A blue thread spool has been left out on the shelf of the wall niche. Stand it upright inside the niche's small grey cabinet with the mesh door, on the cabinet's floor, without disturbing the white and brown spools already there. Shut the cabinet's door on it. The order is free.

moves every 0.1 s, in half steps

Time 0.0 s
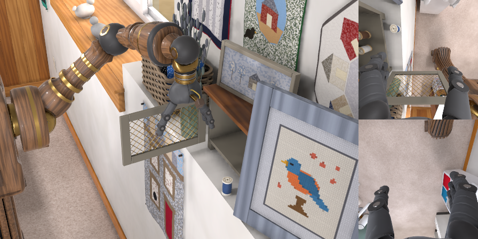C533 R284754477500600500592500539126t500425645i523574647m500574647r477574647e236661540 L506712574500600500408500461126t500576645i523426647m500426647r477426647e453673638

hold
R500494500 L500494500
R500480500e500482500 L500480500e500482500
R498464501e498464501 L501464502e501464502
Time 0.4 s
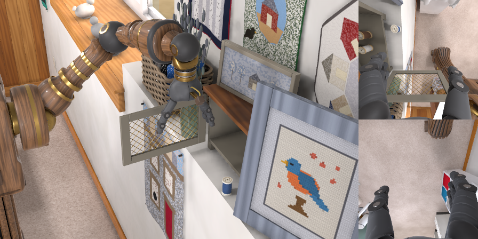C533 R284752477500600500592500539126t500425645i523574647m500574647r477574647e236660540 L506710574500600500408500461126t500576645i523426647m500426647r477426647e453672638

R499454503e500456500 L499454503e500456500
R499450503e501456504 L498450501e497454497
R500452500e501456504 L498452501e497456497
R500460500e500460500 L500458500e500460500
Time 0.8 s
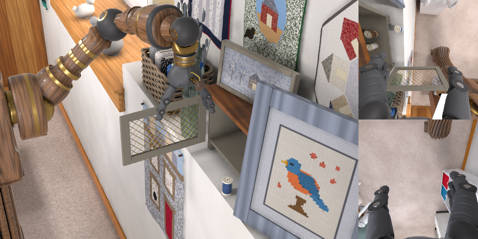C533 R283740477500600500592500539126t500425645i523574647m500574647r477574647e236650541 L506698574500600500408500461126t500576645i523426647m500426647r477426647e452662638

R500472500e498464494 L500470500e504466505
R500488500e497478492 Le504482507
hold
hold
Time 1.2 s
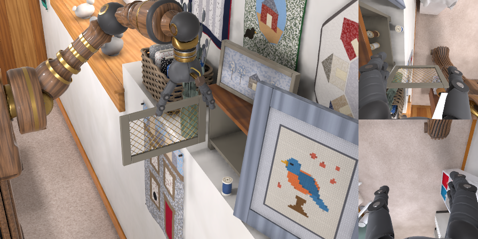C533 R284738477500600500592500539126t500425645i523574647m500574647r477574647e236645540 L506696574500600500408500461126t500576645i523426647m500426647r477426647e453657639

R500496500
hold
L500500500t500496500i500504500m500504500r500504500
L502508499498494494500t500488500i500512500m500512500r500512500
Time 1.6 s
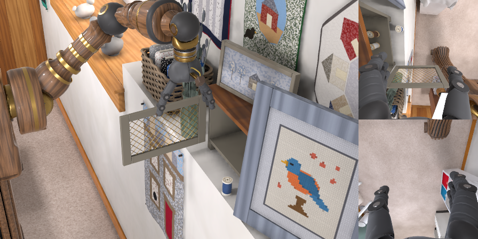C533 R283737477500600500592500539126t500425645i523574647m500574647r477574647e236645540 L506696574501600500408501460126t500573645i523429647m500429647r477429647e453657638

L505518496496486487500t500488500i500512500m500512500r500512500
L508528491494480481500t500490500i500511500m500511500r500511500
L509534489494476477500t500493500i500511500m500511500r500511500
L508536487494474475500t500494500i500511500m500511500r500511500
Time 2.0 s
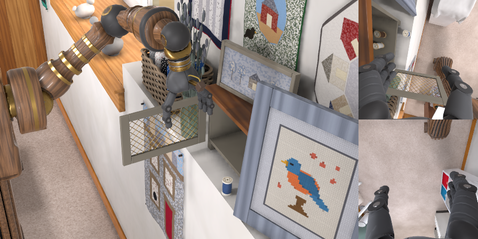C533 R284737477500600500592500539126t500425645i523574647m500574647r477574647e236645540 L509703572516599497417512446100t500561646i523444647m500444647r477444647e454661644

L508536485494474475500t500494500i500511500m500511500r500511500
L507536483496476474500t500493500i500511500m500511500r500511500
L509536482497476473500t500492499i500511500m500511500r500511500
L509536484495474472500t500491499i500511500m500511500r500511500
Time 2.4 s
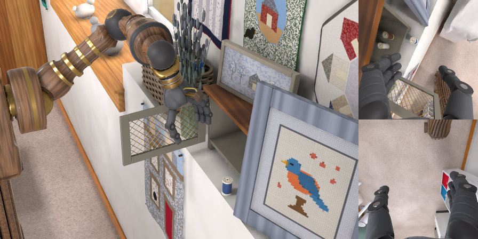C533 R284737477500600500592500539126t500425645i523574647m500574647r477574647e236645540 L511711568537593499433526430079t500554645i523457647m500457647r477457647e457665647

L508536485493474473500t500491500i500511500m500511500r500511500
L508534485494476475500t500490500i500505500m500505500r500505500
L508534487496476474500t500490500i500504500m500504500r500504500
L508534487493476473500t500490500
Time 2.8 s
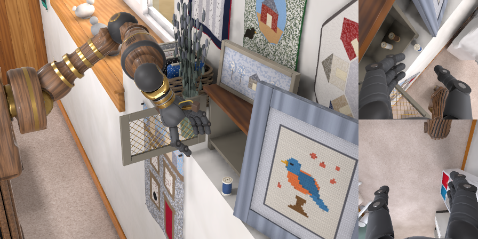C533 R284737477500600500592500539126t500425645i523574647m500574647r477574647e236645540 L513719565555584504454534418061t500544645i523464647m500464647r477464647e459668646

L508534487492478471500t500495500i500501500m500501500r500501500
L508536491491478473500t500494499i500505499m500505499r500505499
L508538493491476473500t500497500i500501500m500501500r500501500
L508538493490476472500t500493499i500504499m500504499r500504499
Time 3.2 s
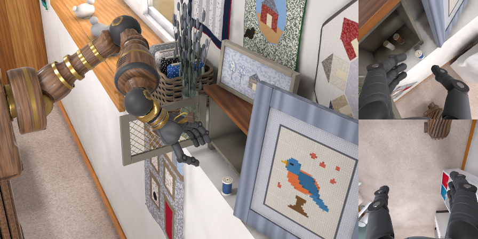C533 R284737477500600500592500539126t500425645i523574647m500574647r477574647e236645540 L516727563570571510477536409053t500538645i523467647m500467647r477467647e461668641

L508538493489478472500t500485497i500506499m500506499r500506499
L509540495489480472500t500499500i500499500m500499500r500499500
L509540497489480472500
L510542499487478473500
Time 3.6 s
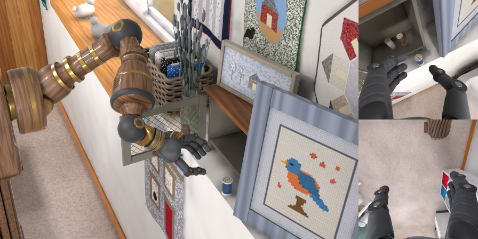C533 R283737477500600500592500539126t500425645i523574647m500574647r477574647e236645540 L518735562582555517500530404049t500534645i523467646m500467646r477467646e462667631

L511544501487480473500
L511544503487480473500t500501500
L511542503487480473500
L511542503488482470500
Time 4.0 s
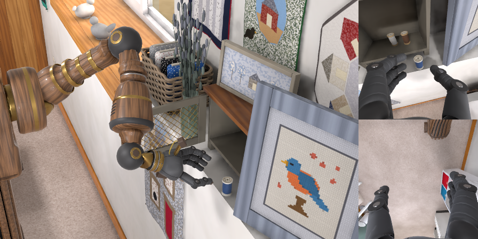C533 R284737477500600500592500539126t500425645i523574647m500574647r477574647e236645540 L521745562589539525520518404051t500535645i523466646m500466646r477466646e463667616

L511542501488482470500
L511540501487484473500
L508536499487486475500
L504526501491490480500
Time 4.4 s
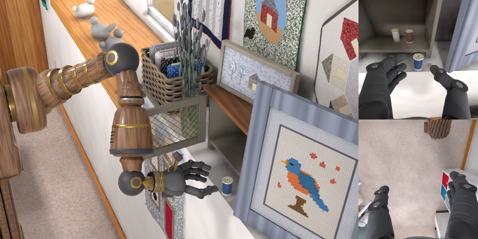C533 R284738477500600500592500539126t500425645i523574647m500574647r477574647e236645540 L523753562592523533533503406051t500535645i523466646m500466646r477466646e462671597

L502516499496494487500
L500508500497496492500
hold
hold
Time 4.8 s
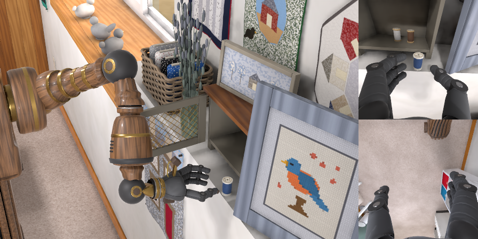C533 R284737477500600500592500539126t500425645i523574647m500574647r477574647e236645540 L523755562592519535536500407051t500535645i523466646m500466646r477466646e461674590

hold
L517504507
L534508514
L542510518
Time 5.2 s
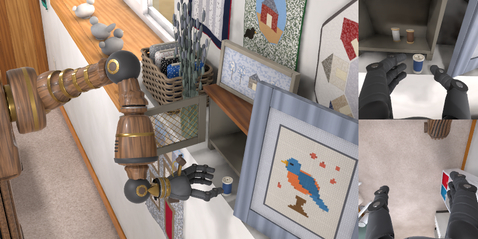C533 R283738477500600500592500539126t500425645i523574647m500574647r477574647e236645540 L528756564592519535536500407051t500535645i523466646m500466646r477466646e463676593

L544508519
L539506516
L527504512
L513500506
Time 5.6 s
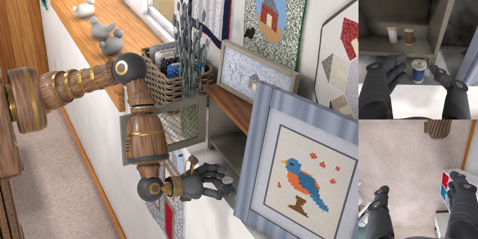C533 R284737477500600500592500539126t500425645i523574647m500574647r477574647e236645540 L536758567592519535536500407051t500535645i523466646m500466646r477466646e467680598

hold
hold
Lt500496500i500504500m500504500r500504500
L500500500t500488500i500512500m500512500r500512500
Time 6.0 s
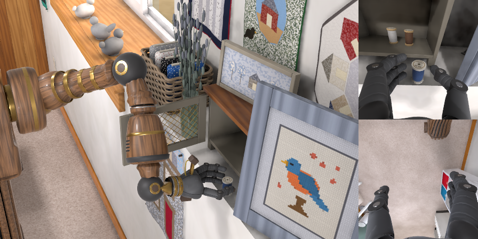C533 R283737477500600500592500539126t500425645i523574647m500574647r477574647e236645540 L536757567592519535536500407048t500534645i523468647m500468647r477468647e467680599

hold
Lt500488500i500511500m500511500r500511500
Lt500497500i500501500m500501500r500501500
Lt500498500i500502500m500503500r500503500
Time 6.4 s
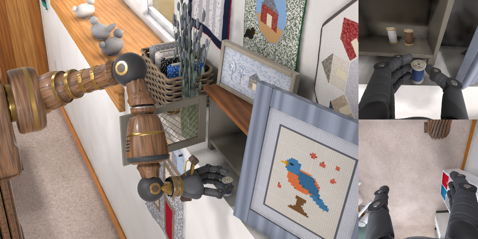C533 R284737477500600500592500539126t500425645i523574647m500574647r477574647e236645540 L536758567592519535536500407029t500524645i523478647m500477647r477478647e467680599

Lt500497499m500502499r500502499
Lt500493498i500504499m500505499r500504499
Lt500489496i500505498m500506498r500505498
hold
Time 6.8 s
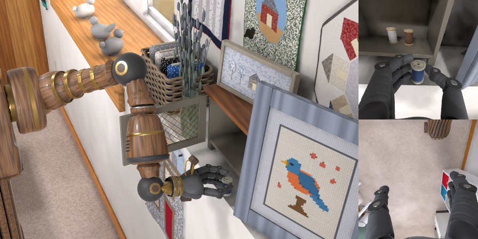C533 R284737477500600500592500539126t500425645i523574647m500574647r477574647e236645540 L536758567592519535536500407026t500522644i523482645m500478646r477479646e467680599

Lt500490497i500503499m500507498r500506499
hold
hold
L499480504500494500500
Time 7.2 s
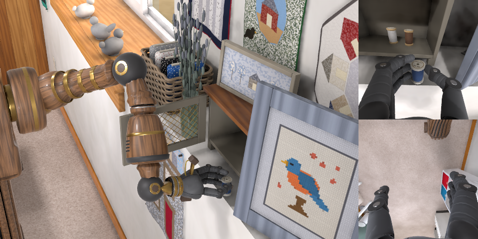C533 R283737477500600500592500539126t500425645i523574647m500574647r477574647e236645540 L536757567592519535536500407026t500521644i523484645m500478647r477479647e467680599

L499460511500486500500
L499452522500476500500
L498454530500470500500
L498466537500466500500
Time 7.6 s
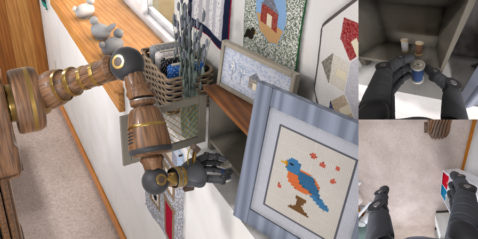C533 R283737477500600500592500539126t500425645i523574647m500574647r477574647e236645540 L535747573583519552553500415026t500521644i523484645m500478647r477479647e465676599

L498480543500466500500
L498490545500466500500
L498494545500466500500
L497494547500468500500
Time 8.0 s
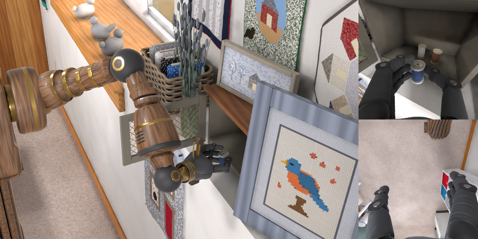C533 R284737477500600500592500539126t500425645i523574647m500574647r477574647e236645540 L535745583567519572573500432026t500521644i523484645m500478647r477479647e465677598

L497496547500468500500
L497496541500470500500
L496496533500476500500
L497496518
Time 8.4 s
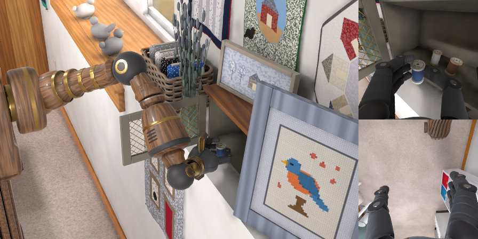C533 R284737477500600500592500539126t500425645i523574647m500574647r477574647e236645540 L534744592551520584585500448026t500521644i523484645m500478647r477479647e467679599

L500498506502496499500
hold
hold
L511500520
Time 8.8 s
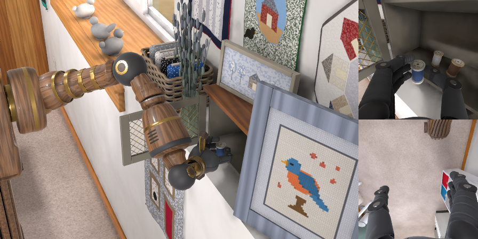C533 R283737477500600500592500539126t500425645i523574647m500574647r477574647e236645540 L534744593551519584586500448026t500521644i523484645m500478647r477479647e467680599

L525502542
L535506560
L539506567
L535504560
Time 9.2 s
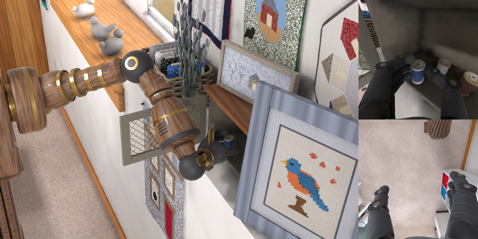C533 R284737477500600500592500539126t500425645i523574647m500574647r477574647e236645540 L542745606550519584586501449026t500521644i523484645m500478647r477479647e471684612

L526504546
L515508527
L508510512
hold
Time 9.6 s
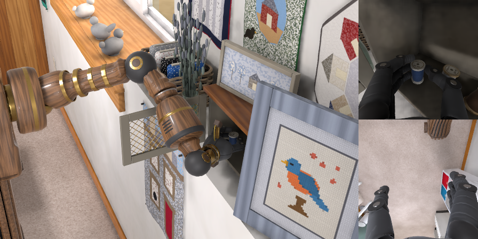C533 R283737477500600500592500539126t500425645i523574647m500574647r477574647e236645540 L545747611551519584586500448026t500521644i523484645m500478647r477479647e473688619

L501502502
hold
hold
Lt500494498m500506498r500505498
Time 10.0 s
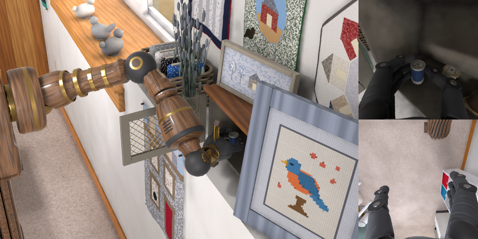C533 R283737477500600500592500539126t500425645i523574647m500574647r477574647e236645540 L545747611551519584586500448026t500521644i523484645m500478647r477479647e473689620

Lt500498499m500502499r500502499
Lt500501500i500499500m500499500r500499500
Lt500502500i500498500m500498500r500498500
Lt500503500i500496500m500497500r500497500
